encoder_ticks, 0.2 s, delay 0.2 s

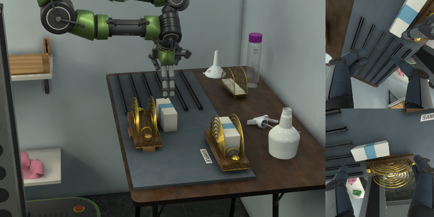R joints -2 2 83 40 -84 91, 477 -137 172, 0 -1 -100, -5 -100 1, 126, tips 0 -82 142, 12 80 143, -12 81 143. L joints -23 21 65 25 -109 52, 503 11 198, 9 8 -99, -90 -43 -11, 55, tips 0 37 145, 12 -35 146, -12 -35 146. Torso joints 840. Base. Camera 180 -1815 888, 15 89 -43, 99 -17 1
2022,2076,2998,2498,1094,3087,126,0,-82,142,12,80,143,-12,81,143,1788,2282,2786,2330,813,2641,55,0,37,145,12,-35,146,-12,-35,146,840,0,0,2048

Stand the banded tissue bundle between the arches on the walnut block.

1971,2137,2819,2517,1176,2999,126,0,-84,140,12,83,142,-12,83,141,1949,2361,2638,2368,834,2595,55,0,36,145,12,-35,146,-12,-35,146,840,0,0,2048
